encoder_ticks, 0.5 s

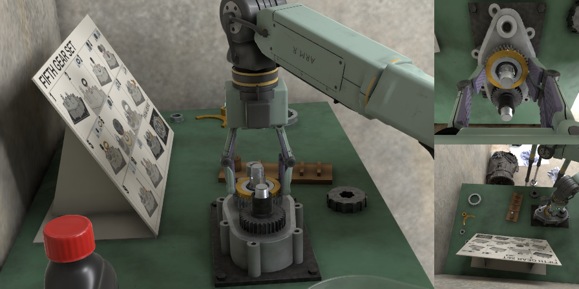R joints -90 105 70 113 68 102 34, 583 212 94, 1 1 -100, -88 -48 -1, 64. Torso joints 568. Base. Camera 218 1015 527, 43 -81 -39, -89 -45 -5
1020,3244,2840,3333,2823,3207,2432,64,568,0,0,2048

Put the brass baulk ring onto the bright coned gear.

1020,3243,2843,3334,2824,3206,2432,79,568,0,0,2048
